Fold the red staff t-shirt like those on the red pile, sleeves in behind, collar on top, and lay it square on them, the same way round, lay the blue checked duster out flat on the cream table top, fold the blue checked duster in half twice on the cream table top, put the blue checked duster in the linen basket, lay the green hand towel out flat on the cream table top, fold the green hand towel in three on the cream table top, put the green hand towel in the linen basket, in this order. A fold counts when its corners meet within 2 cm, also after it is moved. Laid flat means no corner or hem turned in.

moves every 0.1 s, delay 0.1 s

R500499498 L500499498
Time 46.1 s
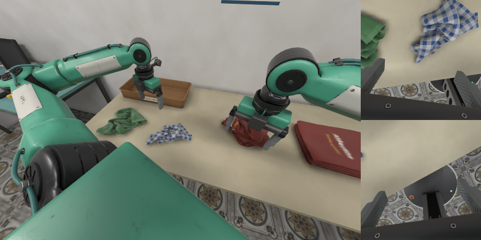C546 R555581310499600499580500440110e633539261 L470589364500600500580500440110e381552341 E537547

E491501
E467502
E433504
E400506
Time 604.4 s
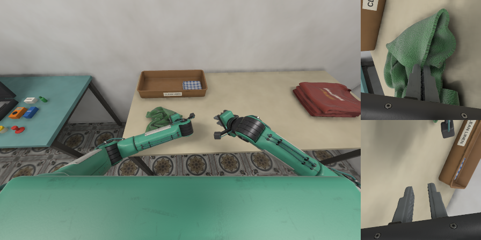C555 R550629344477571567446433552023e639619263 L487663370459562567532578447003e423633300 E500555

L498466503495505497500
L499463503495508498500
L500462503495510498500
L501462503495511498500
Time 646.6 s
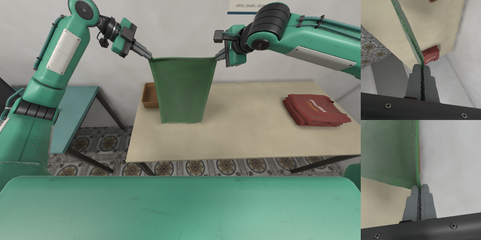C555 R541566379477569568486428568003e640541305 L472565379571568516527452584003e380580315 E500555

R500496500499508498500 L498500499499500498500
hold
R501498499
hold
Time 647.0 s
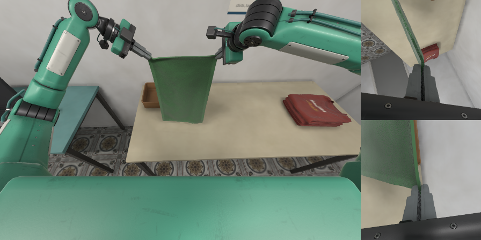C555 R541565379485571569490429570003e636538309 L472565379573567515525453585003e380581314 E500555

hold
hold
hold
L500499499
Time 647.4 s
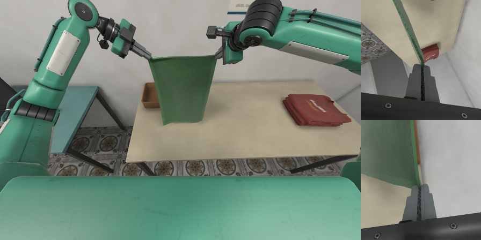C555 R541565379485570569490429570003e636538309 L472565379573567515525453585003e380581314 E500555

hold
hold
hold
hold
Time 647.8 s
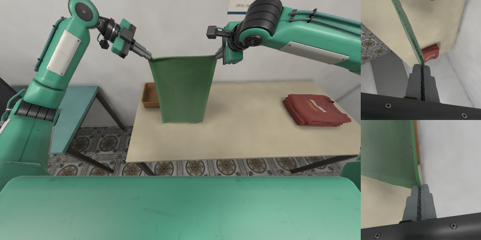C555 R541565379485570569490429570003e636538309 L472565379573567515525453585003e380581314 E500555

hold
hold
hold
hold
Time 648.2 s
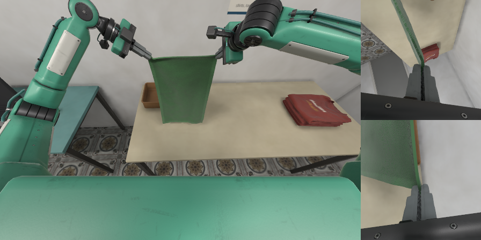C555 R541565379485570569490429570003e636538309 L472565379573567515525453585003e380581314 E500555

hold
hold
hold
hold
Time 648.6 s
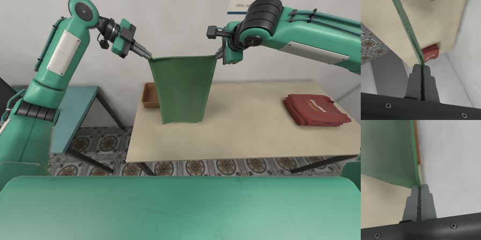C555 R541565379485570569490429570003e636538309 L472565379573567515525453585003e380581314 E500555

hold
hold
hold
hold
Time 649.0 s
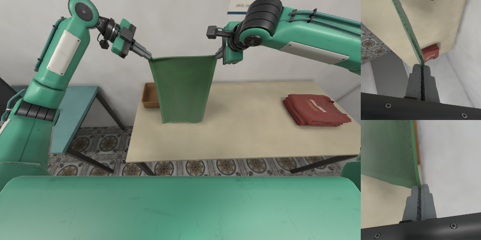C555 R541565379485570569490429570003e636538309 L472565379573567515525453585003e380581314 E500555

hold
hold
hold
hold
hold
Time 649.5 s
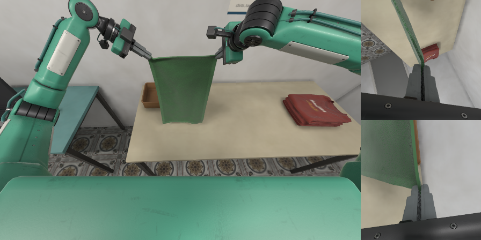C555 R541565379485570569490429570003e636538309 L472565379573567515525453585003e380581314 E500555

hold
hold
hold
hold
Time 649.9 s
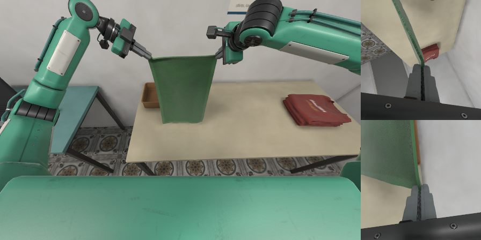C555 R541565379485570569490429570003e636538309 L472565379573567515525453585003e380581314 E500555

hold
B501497500
B502491500
L502499499 B504482500
B505474500
